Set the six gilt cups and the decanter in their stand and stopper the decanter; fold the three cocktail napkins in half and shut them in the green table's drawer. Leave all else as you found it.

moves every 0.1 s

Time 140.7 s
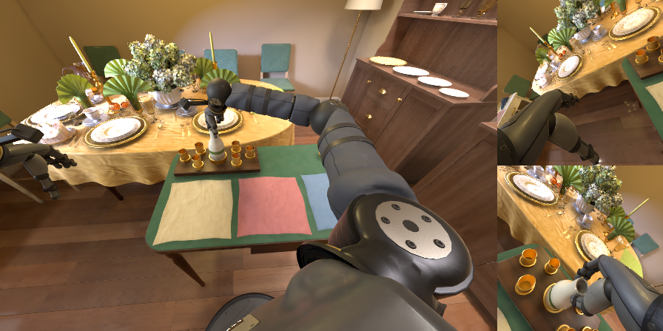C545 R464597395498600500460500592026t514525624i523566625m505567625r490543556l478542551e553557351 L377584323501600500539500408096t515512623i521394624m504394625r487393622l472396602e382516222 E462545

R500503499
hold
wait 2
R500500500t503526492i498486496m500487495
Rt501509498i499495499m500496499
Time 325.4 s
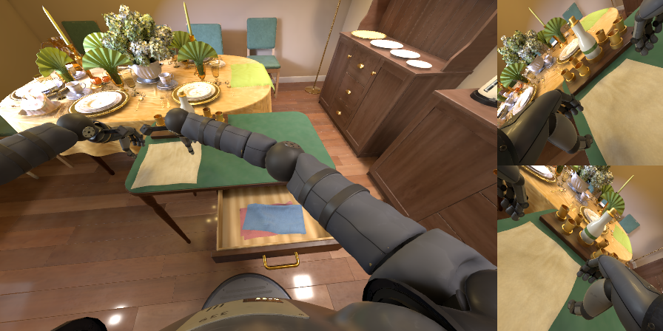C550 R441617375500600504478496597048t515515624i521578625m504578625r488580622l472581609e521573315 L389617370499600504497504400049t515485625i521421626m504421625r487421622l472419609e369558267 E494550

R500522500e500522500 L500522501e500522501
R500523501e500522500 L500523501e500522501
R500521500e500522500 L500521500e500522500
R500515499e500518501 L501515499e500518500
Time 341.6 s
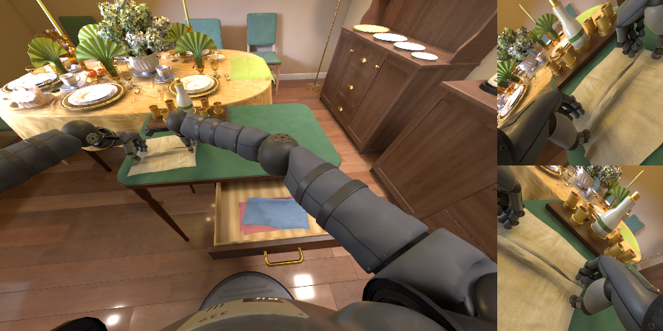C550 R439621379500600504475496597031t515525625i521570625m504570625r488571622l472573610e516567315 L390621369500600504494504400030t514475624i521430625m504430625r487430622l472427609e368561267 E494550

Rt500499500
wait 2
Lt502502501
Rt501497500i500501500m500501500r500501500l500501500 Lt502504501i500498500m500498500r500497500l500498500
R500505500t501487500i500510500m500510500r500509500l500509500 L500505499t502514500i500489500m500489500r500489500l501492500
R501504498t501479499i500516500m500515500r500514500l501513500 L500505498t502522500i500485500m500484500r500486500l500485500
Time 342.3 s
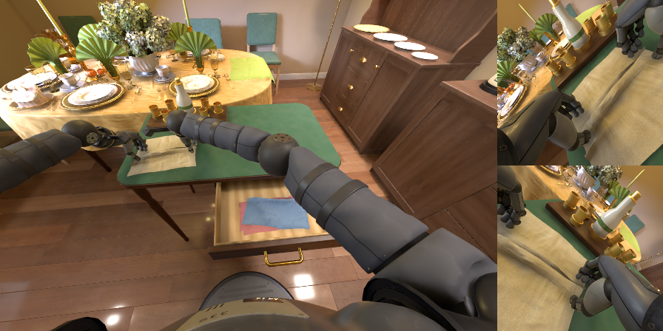C550 R439621379500600504475496597038t515523624i521575626m504576626r488576622l472578610e516567315 L390621369500600504494504400040t515478624i521424625m504424625r487423622l472422609e368561266 E494550

R501504497t502476499i500513500m500513500r500513500 L500505496t502524499r500488500
R501504495t501475499 L499504494t502523499i500494500
R501504495t501479499l500503500 L499505493t502519499
R500504495t500483499 L499505494t501514499
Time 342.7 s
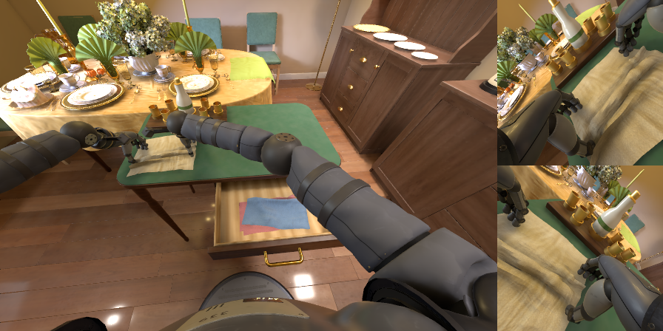C550 R439621378500600503475497597066t516504623i521585626m504585625r488586622l473588610e518568315 L390621367500600504494504400067t516496624i521415625m504414625r487414622l472412609e368561265 E494550

R501504495 L499505495
R501504495t500492500l500501500 L499505495t500508499
R501504496t499494500l499502499 L499505494t500506499
R501504495t499496500 L498504494t500504500
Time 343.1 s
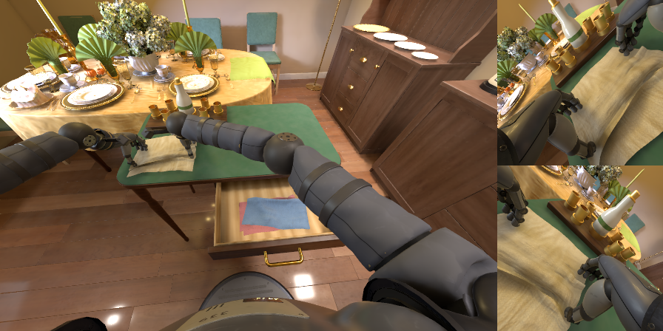C550 R440621376500600503475497597068t516503624i521585626m504585625r488586622l473588610e519568316 L390621366500600504494504400068t516498624i521415625m504414625r487414622l472412609e367560264 E494550

Rt499497499 L498504495t499503500
Rt499498499 Lt499503500
Rt500499499 Lt498503499
Rt500500499l500503499 Lt498502499
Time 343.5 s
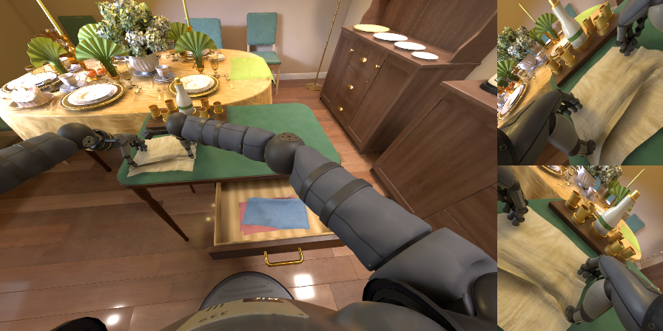C550 R440621375500600503475497597066t515505623i521585626m504585625r488586622l473587610e520568316 L390621365500600504494504400066t516495624i521415625m504414625r487414622l472412609e367560263 E494550

Lt498501500
Rt500502501i500499500m500499500r500496500l500499499 Lt498500500
Rt500508502i500496500m500497500r500494500l499495499 L499504499t498500500
Rt500514502i500493500m500496500 Lt498499500
Rt500502501i500499500m500498500r500499500l499500499 Lt498497500i500502500m500502500r500502500l500502500
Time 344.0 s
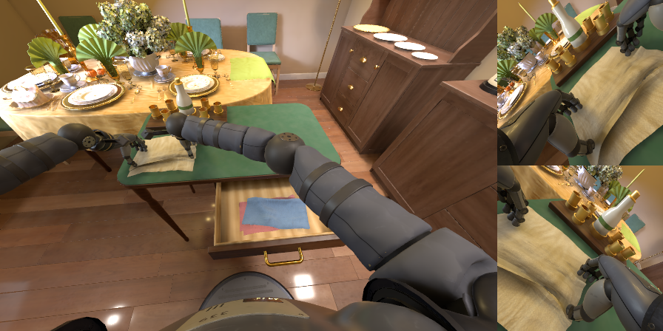C550 R440621375500600503475497597060t515508624i521581626m504583625r488581622l473581610e520568317 L390621365500600504494504400064t516493624i521415625m504414625r487414622l472412609e367560263 E494550

Ri500495500m500495500r500496500l500499499 Lt499493501i500506500m500505500r500505500l500506500
R500505503m500495500l500497500 L498504501t499493501
R500505503t500501500i500499500m500498500r500496500l500496500 L498504502i500505500m500505500r500505500l500506500
R500505503t501512500i500497500m500498500r500496500l500496500 L499505503t499494500i500504500m500505500r500505500
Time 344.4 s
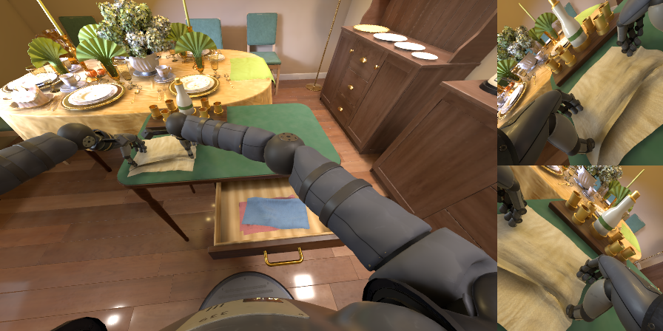C550 R439621376500600503475497597056t515507624i521577626m504579626r488577622l472580609e519568317 L390621365500600503494503400058t516492624i521421625m504419625r487419622l472418609e367560264 E494550

R500505504t501524498i500491499m500496499l500496500 L499505503t499497500i500501500m499500500r500506500l500505500
Rt502534494i499485497m500493498 L499505503t499488500i500504500m500501500
Rt503533494i499487497m500492498r500497500l500497500 Lt500477498i500509499m500504499r500503500
Rt502519496i500491498m500492499r500493500l500493500 Lt501466494i500514497m500507498
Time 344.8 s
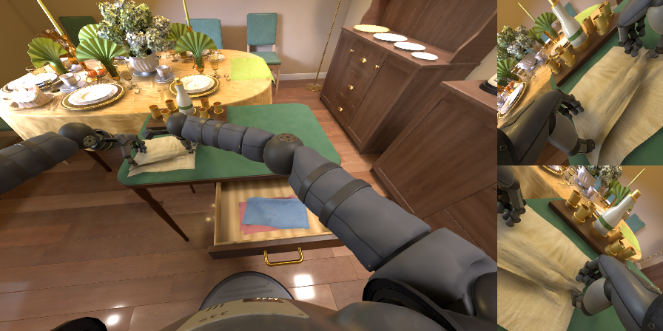C550 R440622376500600503475497597018t516536620i520565623m504572624r488574622l472575609e519569316 L390621365500600503494503400053t516492625i521426625m504422625r487425622l472423609e367560264 E494550

Rt500501501i500496500m500494500r500491500l500491500 Lt501466494i500512498m500507499r500502500l501502500
Rt499493503i500499501m500495501r500491500l500492500 Lt500502500i500493501m500499501r500504500l500503500
Rt499490503i500501502r500494500l501494500 L500502501t499518504i500488503m500496502r500497500l500497500
R500502499r500496500l501496500 Lt499518504i500486502m500494502l500496500
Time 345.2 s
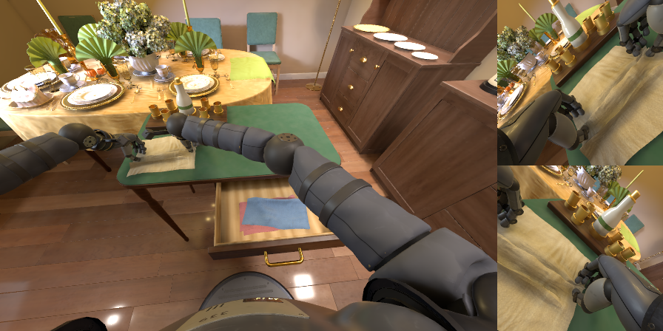C550 R440622376500600504475496597016t516535622i520562624m504568625r488563622l472566609e519568316 L390621366500600504494504400030t516471622i521428625m504426625r487427622l472425609e367561264 E494550

Rt499494502r500497500l500497500 Lt499515503
Ri500501500m500497500l500498500 Lt499515502i500499500m500499500
Rt499498501i500499500m500496500r500498500l500498500 Lt499516501
Rt500508498i500494498m500494499 Lt500516501
